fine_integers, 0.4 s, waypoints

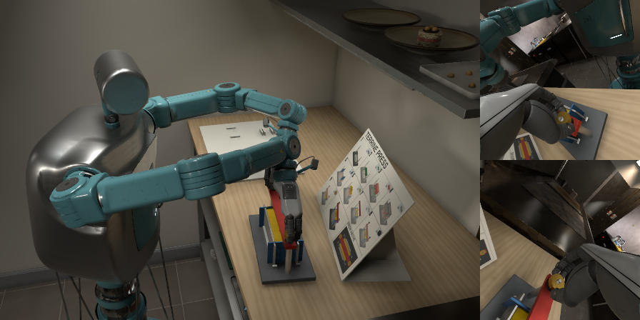R 566 -110 157, 1 0 -100, 15 -99 0, 22, tips 8 27 123, 24 62 125, 7 66 125. L 508 135 154, 0 0 -100, 28 96 0, 22, tips 22 -30 124, 23 -67 125, 5 -66 125. Base. Camera 545 -1025 893, -11 86 -50, 99 12 0
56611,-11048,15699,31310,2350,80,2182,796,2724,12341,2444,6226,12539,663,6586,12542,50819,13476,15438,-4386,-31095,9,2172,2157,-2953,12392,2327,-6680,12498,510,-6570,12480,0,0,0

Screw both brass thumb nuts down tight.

56385,-11064,15702,31434,-130,77,682,2463,6117,10991,2091,4572,11916,568,4821,11733,50689,13463,15548,-6744,-30631,-45,707,1373,-6051,11089,2121,-4973,11926,579,-5231,11952,-2,-5,-1
